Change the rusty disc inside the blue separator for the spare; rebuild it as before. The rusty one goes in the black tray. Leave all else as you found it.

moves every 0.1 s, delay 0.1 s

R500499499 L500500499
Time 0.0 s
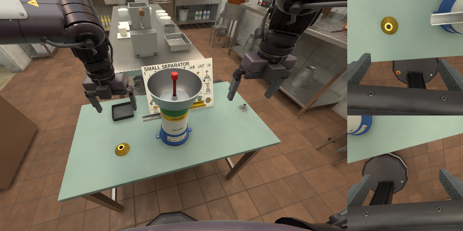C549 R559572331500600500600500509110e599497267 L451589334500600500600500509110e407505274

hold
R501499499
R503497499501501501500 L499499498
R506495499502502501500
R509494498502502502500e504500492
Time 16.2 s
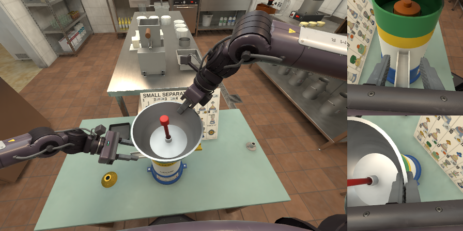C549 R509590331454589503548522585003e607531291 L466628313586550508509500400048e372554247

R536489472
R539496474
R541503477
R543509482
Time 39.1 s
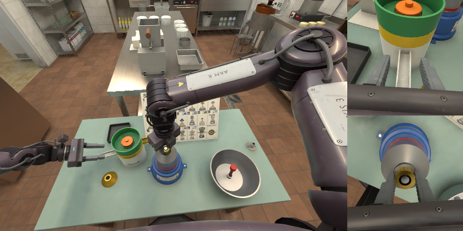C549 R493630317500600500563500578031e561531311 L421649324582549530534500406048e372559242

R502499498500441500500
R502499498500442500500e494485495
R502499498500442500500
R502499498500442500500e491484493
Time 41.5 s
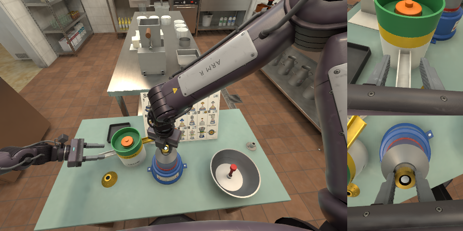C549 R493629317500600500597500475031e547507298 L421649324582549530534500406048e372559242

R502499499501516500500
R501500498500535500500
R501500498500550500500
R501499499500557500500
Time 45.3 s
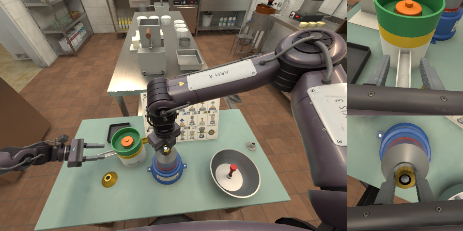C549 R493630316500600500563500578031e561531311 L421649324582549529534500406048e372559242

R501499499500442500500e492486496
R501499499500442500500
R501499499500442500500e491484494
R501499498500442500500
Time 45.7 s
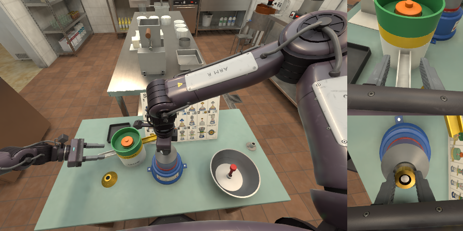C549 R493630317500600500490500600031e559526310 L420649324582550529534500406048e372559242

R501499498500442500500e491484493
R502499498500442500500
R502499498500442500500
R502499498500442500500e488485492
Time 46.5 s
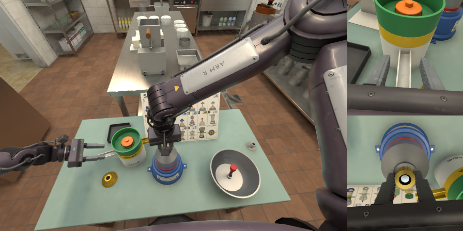C549 R493630317500600500408500461031e551511301 L421650324582550529534500406048e372559242

R503499497500442500500e491494494
R503499498500442500500e496499499
R503499498500442500500e497500500
R503499498500442499500e498502501
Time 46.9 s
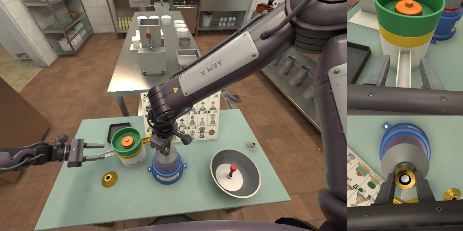C549 R493630317500600500462500408031e549509299 L421649324582549529534500406048e372559242

R503499498500442499500e497501500
R503499498500442500500e497500499
R503499499500442500500e498501500
R503499499500442499500e498502501
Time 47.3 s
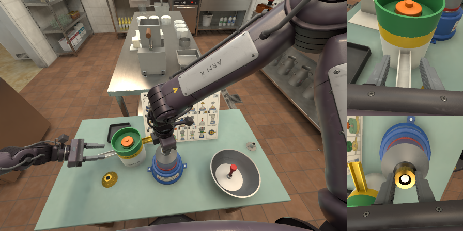C549 R493629316500600500557500418031e549508299 L421649324582549529534500406048e372559242

R503499499500445500510e497502501
R503499499500458500509
R503499499501475499500
R503499499501496499500
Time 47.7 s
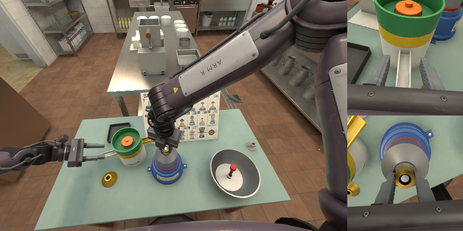C549 R493629316500600500596500471031e548508298 L421649324582550529534500406048e372559242

R501499499500515500500
R500500500500536501500
R500500500500551501500
R501499499500557500500
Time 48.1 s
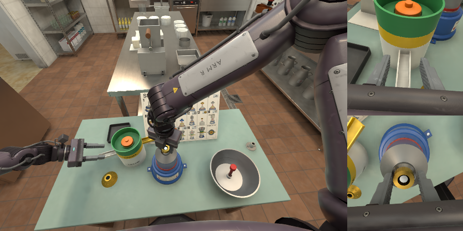C549 R493629317500600500588500453040e549509300 L421649324582550530534500406048e372559243

R501499499500558500500
R501499499500558500500
R501500499500557500500e506515508
R501500499501557500500
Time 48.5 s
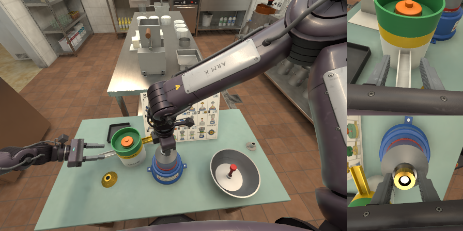C549 R493629316500600500509500400040e555517305 L420649324582550529534500406048e372559242

R501499498500558500500
R501499499500558500500
R501500499500558500500
R501500499500558500500e504514506
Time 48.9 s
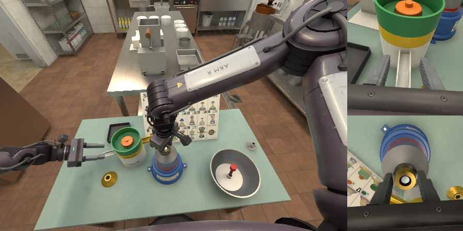C549 R493629316500600500429500429040e559525309 L420649324582550530534500406048e372559242

R501499499500558500500
R501499499500558500500
R501500499500558500500
R501500499500557500500e501513504
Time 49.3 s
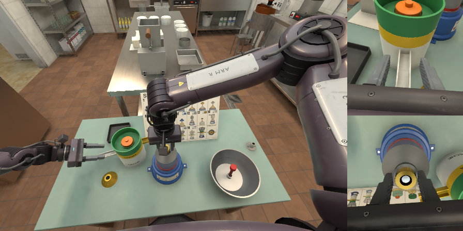C549 R493629316500600500401500511040e562531311 L420649324582550529534500406048e372559242

R501499499500557500500e498504501
R501499499500558500500e497501500
R501499499500558500500e498504501
R502499499500558500500e498500500
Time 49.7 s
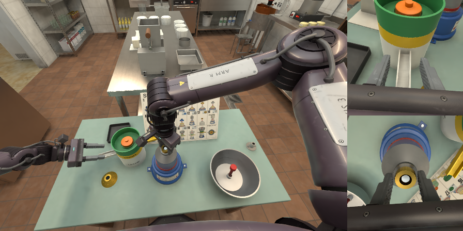C549 R493629316500600500445500583040e562533312 L420649324582550529534500406048e372559242

R502500499500558500500e497500500
R501500499500558500500e496499500
R501500499500558500500
R501499499500558500500e498500500
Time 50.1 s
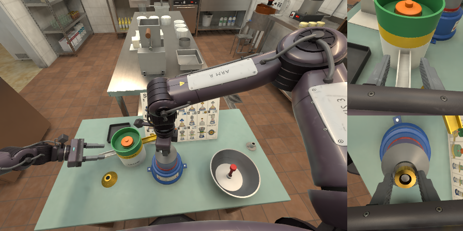C549 R493630316500600500529500596040e562534312 L420649324582550529534500406048e372559242

R501499499500555500481
R501499499500542500500e499504501
R501500499500527500500
R501499499500513500500
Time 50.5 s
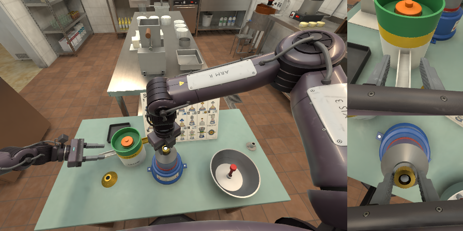C549 R493629316500600500585500553040e562534312 L420649324582550529534500406048e372559242

hold
hold
hold
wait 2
R502499499500491500500
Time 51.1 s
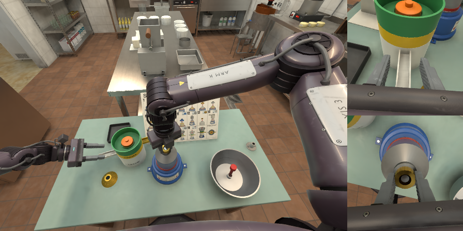C549 R493629316500600500589500547031e563534312 L421649324582549529534500406048e372559242

R502499499500480500500
R502499499500464500500
R502499499500449500500e495488497
R502499499500443500500
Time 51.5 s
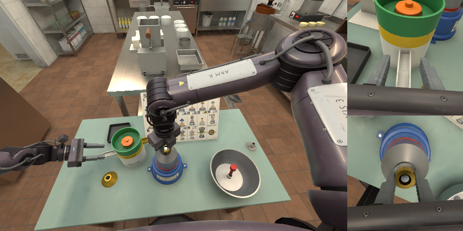C549 R493629316500600500563500578031e562531311 L421649324582549529534500406048e372559242

R502499499500442500500e493484495
R502499499500442500500
R502499498500442500500e491484494
R502499498500442500500
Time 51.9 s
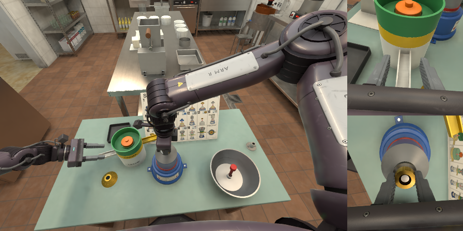C549 R493629317500600500490500600031e560526310 L421649324582549529534500406048e372559242

R502499498500442500500
R502499498500441500500e489485493
R502499498500442500500
R502499498500442500500
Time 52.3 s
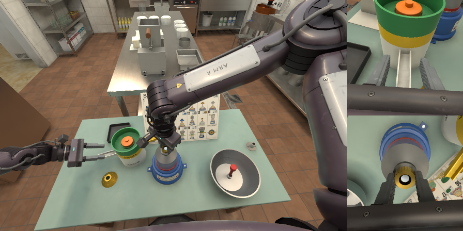C549 R493629317500600500417500555031e557519306 L421649324582550529534500406048e372559242

R502499498500442500500e487485490
R502499498500442500500
R502499498500442500500
R503499498500442500500e485486489
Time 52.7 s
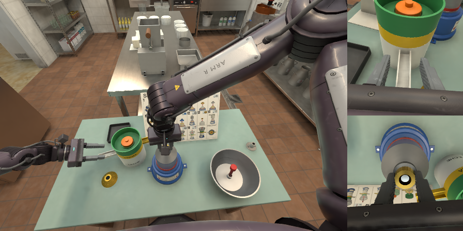C549 R493629317500600500408500461031e552511301 L421649324582549529534500406048e372559242

R503499498500442500500e488490492
R503499498500442500500e494497497
R503499498500441500500e497501500
R503499498500442500500e497501500
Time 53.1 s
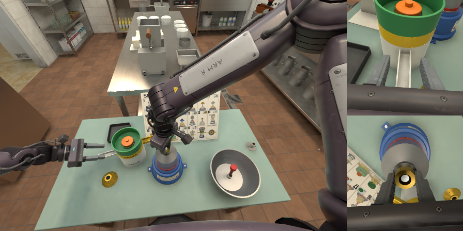C549 R493629317500600500472500404031e549508299 L421649324582549529534500406048e372559242

R503499498500442500500e496499499
R503499498500442500500e498501500
R503499499500442500500e499503502
R503499499500442500500e496500499
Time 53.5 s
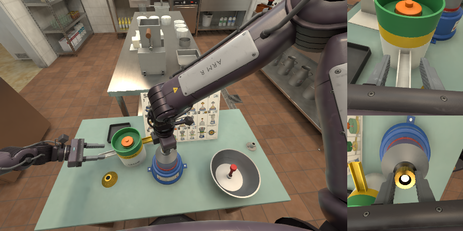C549 R493629316500600500557500418031e549508299 L421649324582549529534500406048e372559242

R503499499500445500510
R503500499500458500500
R503500499500474500500
R503500499500496500500
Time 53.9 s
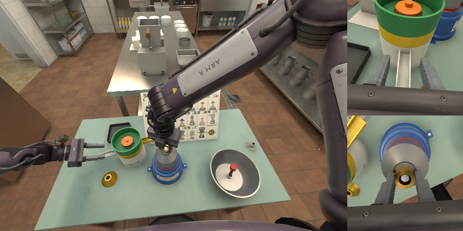C549 R493629317500600500597500475031e546505297 L421649324582549530534500406048e372559243

R503500499500516500500
R501499499500535500500
R500499499501550500500
R500499499501557500500
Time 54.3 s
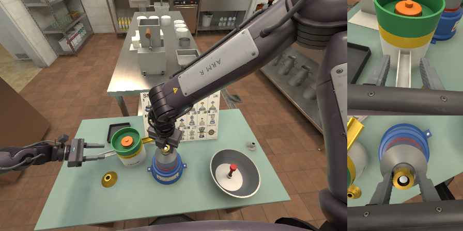C549 R493629317500600500583500444041e549509299 L421649324582550529534500406048e372559242

R500500499500558500500
R501500499500558500500
R501499499500558500500e509514509
R501499499500557501500
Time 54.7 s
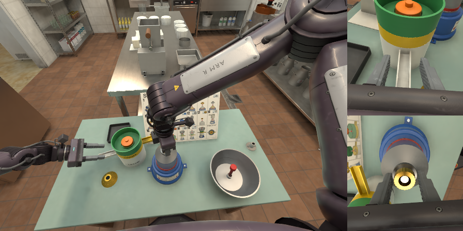C549 R493629316500600500510500400041e554515304 L420649324582550529534500406048e372559242

R501499498501558500500
R501500499501558500500
R501500499500558500500e504514507
R501500499500558500500
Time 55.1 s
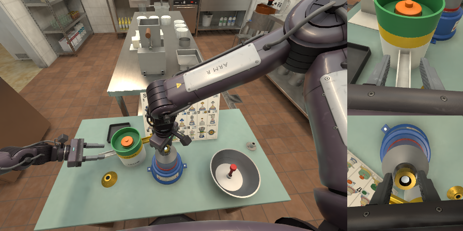C549 R493629317500600500429500429041e558522308 L420649324582550530534500406048e372559242

R501499499500558500500
R501499499500558500500
R501499499500558500500e504514505
R501500499500557500500
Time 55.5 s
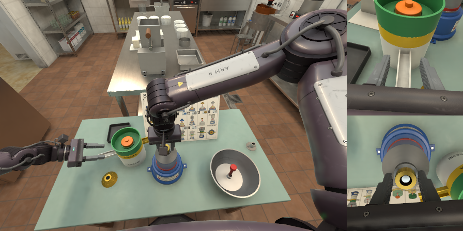C549 R493629316500600500401500511041e561529310 L420649324582550529534500406048e372559242

R501500499500557500500
R501500499500558500500e501511503
R502499499500558500500e498501500
R501499499500558500500e498500500
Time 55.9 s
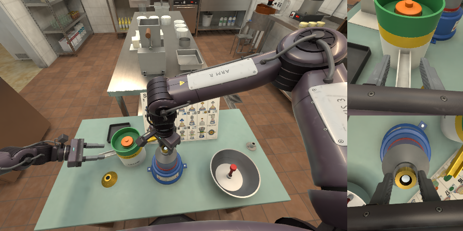C549 R493629316500600500445500583041e562532311 L420649324582550529534500406048e372559242

R501499498500558500500e497499500
R501499499500558500500
R501499499500558500500e497500500
R501500499500558500500e497499500
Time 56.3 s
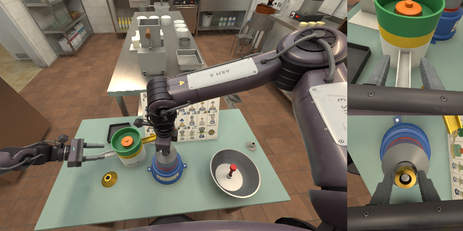C549 R493629316500600500530500595041e562533312 L420649324582550529534500406048e372559242

R501500499500555500480
R501500499500542500500
R502500499500526500500
R501499499500513500500
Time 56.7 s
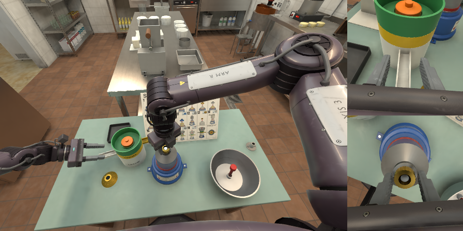C549 R493629316500600500583500556041e563535312 L420649324582550529534500406048e372559242

hold
hold
hold
hold
R502499499500491500500e497495499
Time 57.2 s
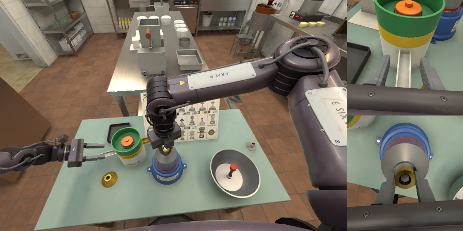C549 R493629316500600500589500546031e563536312 L421649324582550529534500406048e372559242

R502499499500480500500
R502499499501464500500
R502499499500449500500e494488497
R502499499500443500500
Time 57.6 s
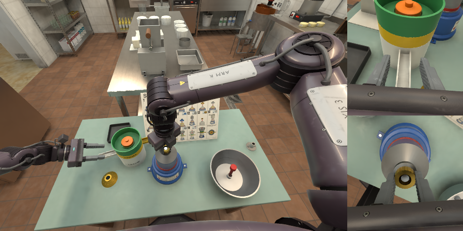C549 R493629316500600500570500571031e563534312 L421649324582549529534500406048e372559242

R501499499500442500500e493485496
R501499499500442500500
R501499499500442500500
R501499498500441500500e492484494
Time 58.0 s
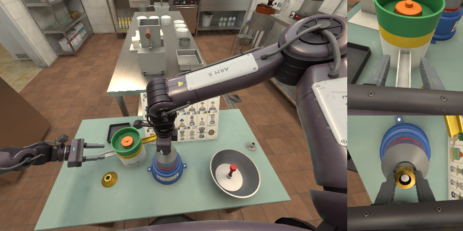C549 R493629317500600500479500598031e560526310 L420649324582550529534500406048e372559242

R501498498500441500500
R501498498500442500500
R502497498500442500500e491484492
R502497498500442500500
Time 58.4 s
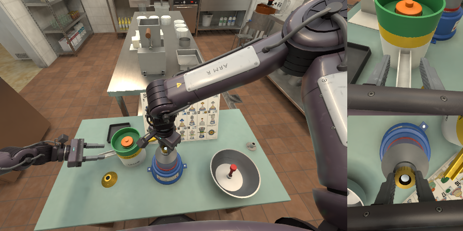C549 R493629316500600500416500555031e558521307 L421649324582549529534500406048e372559242

R502497497500442500500
R502496497500442500500e489483490
R502496497500442500500e487482489
R502495497500442500500e487484489
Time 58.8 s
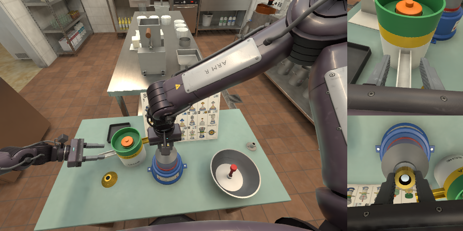C549 R493629316500600500408500460031e552512302 L421649323582549529534500406048e372559242

R503495497500442500500e487485488
R503496498500442500500e488488489
R502499499500442500500e492496495
R501500499500442499500e497502501
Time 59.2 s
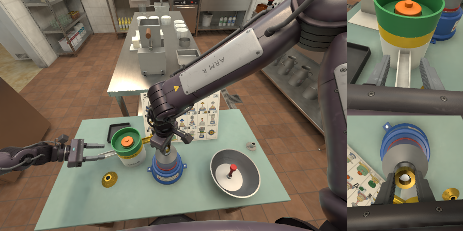C549 R493628316500600501463500407031e549507298 L421649324582549530534500406048e372559242

R501500499500444499500e497502501
R501500499499458500500e499503502
R502499499500473500500e501504503
R502499499500487500500
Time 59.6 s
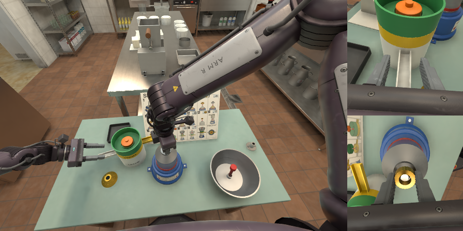C549 R493628316500600500543500410031e549507298 L421649324582550529534500406048e372559242

hold
hold
R501494499500500500500
R501487498
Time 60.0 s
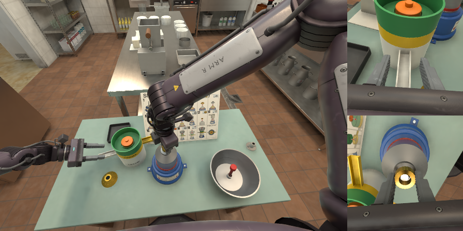C549 R494627316500600500550500413031e549507298 L421649324582550529534500406048e372559242

R503480497500501500500
R506477496500503500500
R513486490500509500500
R520499485500518500500
